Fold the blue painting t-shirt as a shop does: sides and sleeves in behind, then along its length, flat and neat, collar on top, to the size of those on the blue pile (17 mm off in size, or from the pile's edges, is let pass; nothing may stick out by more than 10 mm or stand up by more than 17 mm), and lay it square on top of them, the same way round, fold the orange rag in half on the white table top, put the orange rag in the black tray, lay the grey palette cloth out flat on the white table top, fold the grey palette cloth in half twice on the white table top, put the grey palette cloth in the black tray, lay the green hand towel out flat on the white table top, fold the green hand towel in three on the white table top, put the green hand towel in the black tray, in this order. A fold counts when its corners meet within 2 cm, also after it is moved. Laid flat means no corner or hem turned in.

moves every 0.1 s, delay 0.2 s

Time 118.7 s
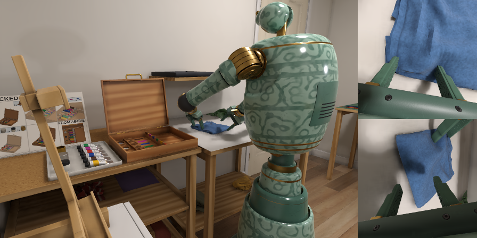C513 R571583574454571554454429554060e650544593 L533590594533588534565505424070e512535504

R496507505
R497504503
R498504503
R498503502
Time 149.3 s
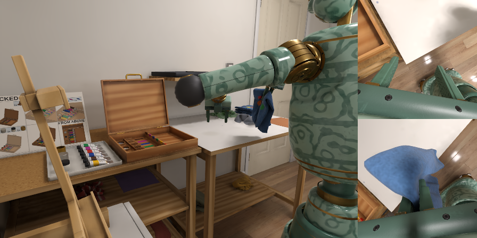C513 R616539538479593529596525488008e695492548 L546556497507588547599500485070e511512406

R503498500498516505500
R504499499498516505500
R504499499497516506500
R504498500497517506500
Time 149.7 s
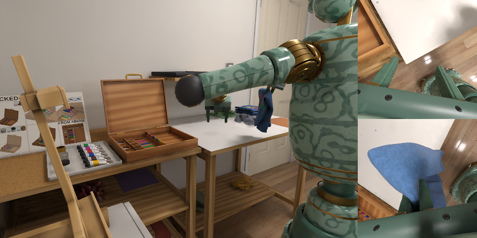C513 R617538538479593531588532464008e697490548 L546556497507588547599500485070e511512406

R504498500497517506500
R503498500498516506500
R503498500498516506500
R504498499497517506500
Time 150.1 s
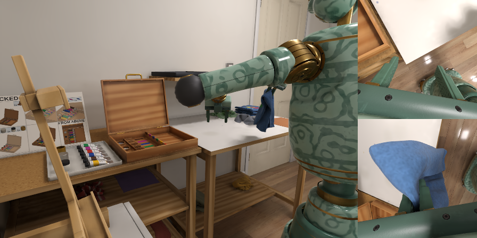C513 R619538538478592532573537443008e698488548 L546556497507588547599500485070e511512406

R504498499497517506500
R504499500499515506500
R503500503505510507500
R501500505511504509500e506510500
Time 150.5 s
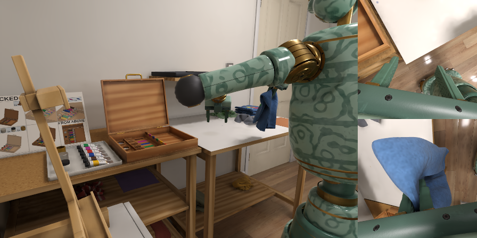C513 R620537538478591534554540426008e699487547 L546556497507588547599500485070e511512406

R501500505515501510500
R501500505516500510500
R501499504516500509500
R501499505516500509500
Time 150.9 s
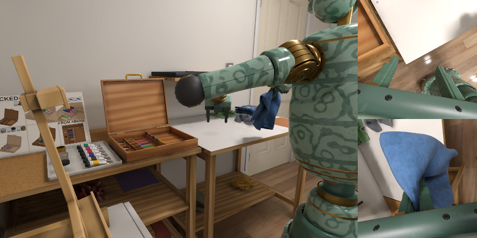C513 R621537540469581550543559431008e702490547 L546556497507588547599500485070e510512406

R501499505516500510500
R501499504515500509500
R501499502509500506500
hold
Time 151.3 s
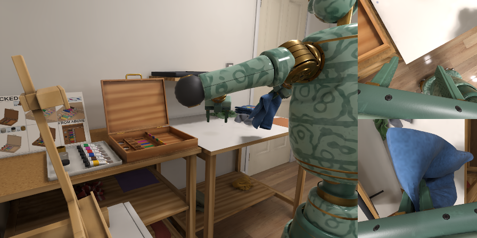C513 R621537542459563566533578447008e703495547 L546556497507588547599500485070e511512406

hold
R500499499501500500500
hold
hold
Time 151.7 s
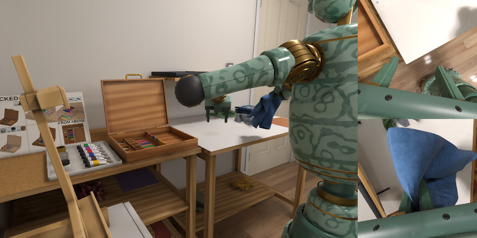C513 R621537543457558569531582451008e704498547 L546556497507588547599500485070e511512406

R501500500
hold
hold
hold
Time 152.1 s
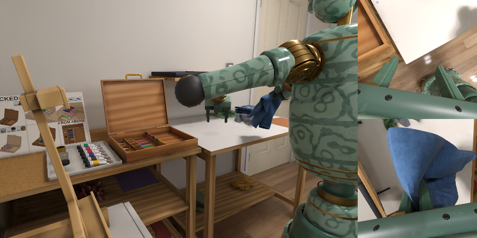C513 R621537543457557569531582451008e704498547 L546556497507588547599500485070e511512406

hold
hold
hold
hold
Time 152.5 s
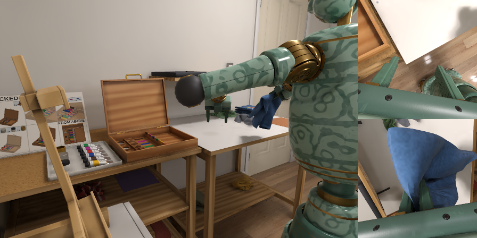C513 R621537543457557569531582451008e704498547 L546556497507588547599500485070e510512406

hold
hold
R490501505498500499500
R480502511496500498500
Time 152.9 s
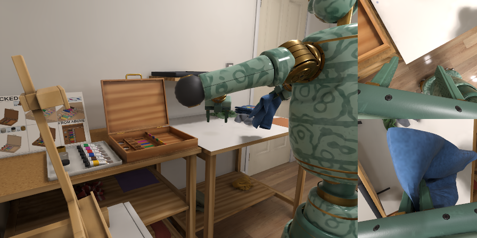C513 R621537543457557569531582451008e704498547 L546556497507588547599500485070e510512406

R475503514494500497500
R475503514494499497500
R476503514495499497500
R477502513495500497500
